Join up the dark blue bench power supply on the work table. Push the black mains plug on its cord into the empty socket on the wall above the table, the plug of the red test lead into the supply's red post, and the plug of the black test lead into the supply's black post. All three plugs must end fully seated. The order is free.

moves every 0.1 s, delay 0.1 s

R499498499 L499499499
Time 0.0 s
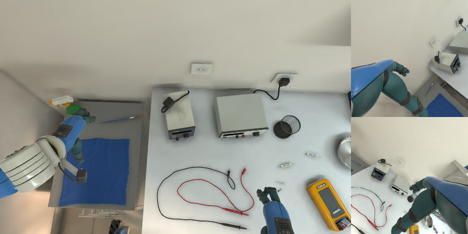C572 R553670242500600500514500599096t515488623i521606624m504606625e577673159 L439667292500600500487500401096t515512623i521394624m504394625e364653239

B502496503
B509486510
R500500499 B517473518
L505500502 B524462526
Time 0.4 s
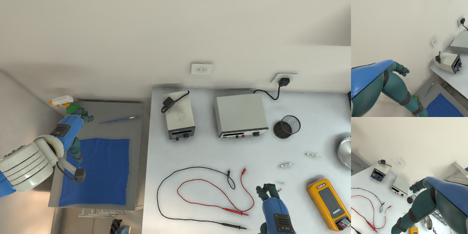C572 R553669246501600500512500599096t515488623i521606624m504606625e580673162 L437666293501600500489500401096t515512623i521394624m504394625e366653240

B529456531
B531453533
B529456531
B525462527
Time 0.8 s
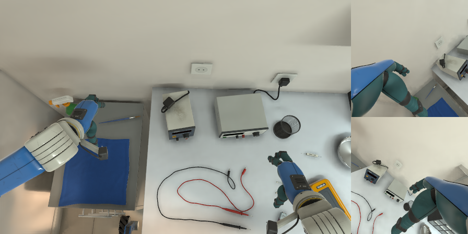C572 R566671267499600499503501600096t515488623i521606624m504606625e596673183 L447667303499600500498500400096t515512623i521394624m504394625e377653242

B518473520
B509486511
hold
hold
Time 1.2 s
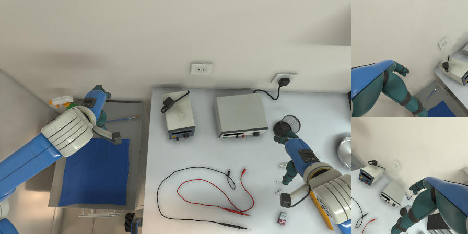C572 R571671278499600499498501600096t515488623i521606624m504606625e607672199 L450667309499600499503499400096t515512623i521394624m504394625e383654244

hold
hold
hold
hold
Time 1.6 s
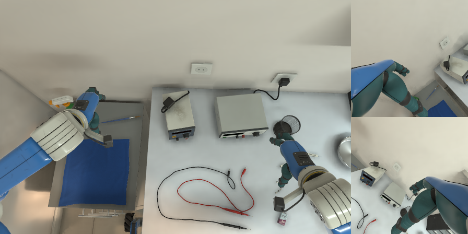C572 R568669277500600500498500600096t515488623i521606624m504606625e606672199 L447667308500600500503500400096t515512623i521394624m504394625e382654244

hold
hold
hold
hold
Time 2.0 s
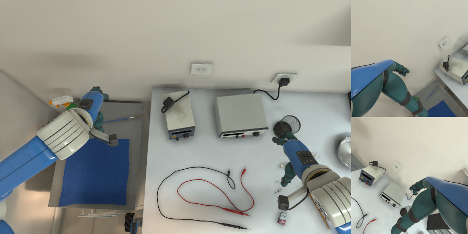C572 R570670277500600500498500600096t515488623i521606624m504606625e607673199 L449666308500600500503500400096t515512623i521394624m504394625e383653244

R491504506500498500500t500506501i500494501m500493500
R483510513500495499500t500512501i500488501m500488500
R474516521500493499500t500513501i500486501m500488500
R466521527501491499500t500512500i500489500m500488500
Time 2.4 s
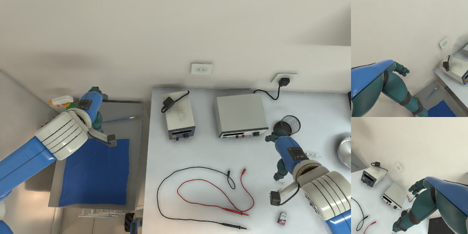C572 R565673281501600499493501600085t515497624i521596626m504597625e606673202 L448667308500600500503500400096t515512623i521394624m504394625e383654244

R461523531501490499500t500512500i500489500m500488500
R461524532501490499500t500505500i500498500m500498500
R461524532501489499500t501522498i500487499m500493499
R461525531501489499500t500505500i500497500m500498500
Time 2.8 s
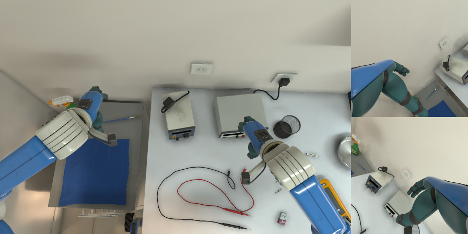C572 R549684295502600500479500598063t515509624i521586626m504587625e601680217 L448667308500600500503500400096t515512623i521394624m504394625e383653244

R460524531501489499500t501523496i500484498m500489499
R460524531501489499500t499493500i500503500m500498500
R460525532501490499500
R461525532501490499500
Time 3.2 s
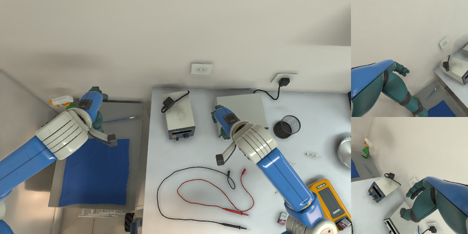C572 R533695308504600501463501593043t515521623i521577625m504580625e591687232 L448667308500600500503500400096t515512623i521394624m504394625e383653244

R461525531501489499500
R461524531501489499500
R461524532501490499500
R461524532501490499500
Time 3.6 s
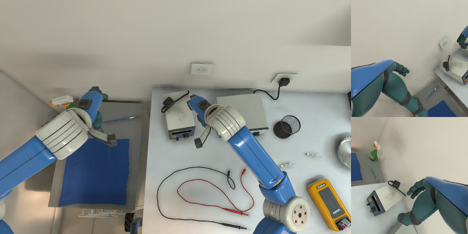C572 R519705321505600501451501587055t515512624i521582625m504582625e578693244 L448667308500600500503500400096t515512623i521394624m504394625e383653244

R461525532502489499500
R462525531502489499500
R465523529501490499500
R468521527501491500500
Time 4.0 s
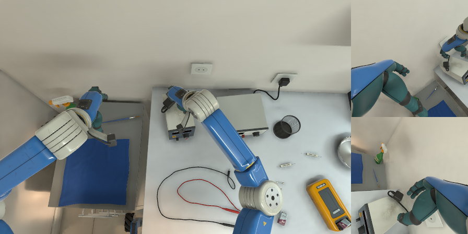C572 R500717336507600503436502577055t515512624i521582625m504582625e562695254 L448667308500600500503500400096t515512623i521394624m504394625e383653244

R475515521501494500500
R483509513501496500500
R493504506501498500500
hold
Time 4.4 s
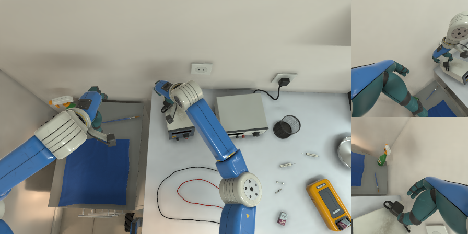C572 R490723345507600504430502571055t515512624i521582625m504582625e547695258 L448667308500600500503500400096t515512623i521394624m504394625e383653244

hold
hold
hold
hold
R500497498
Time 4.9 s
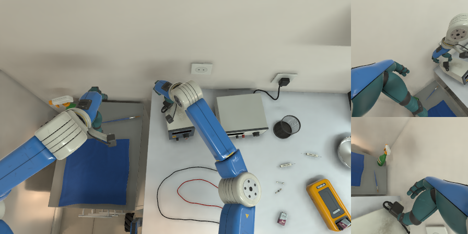C572 R491724345507600504430502571055t515512624i521582625m504582625e547695259 L448667308500600500503500400096t515512623i521394624m504394625e383653244

R501496498
R501497498
hold
hold
hold
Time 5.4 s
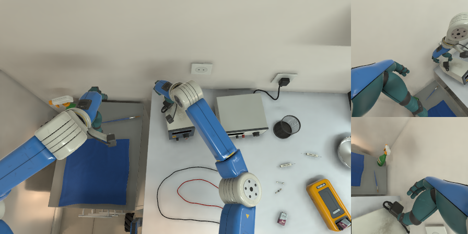C572 R491723345507600504430502571055t515512624i521582625m504582625e547695259 L448667308500600500503500400096t515512623i521394624m504394625e383653244

R501507499
R502516499500500501500
R503523500
R503525500
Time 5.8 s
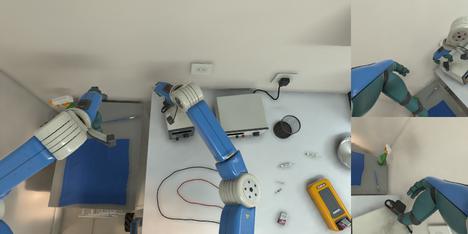C572 R491727345506600504430501571055t515512624i521582625m504582625e547697258 L448667308500600500503500400096t515512623i521394624m504394625e383653244

R502523500
R501516500
R500507499
hold
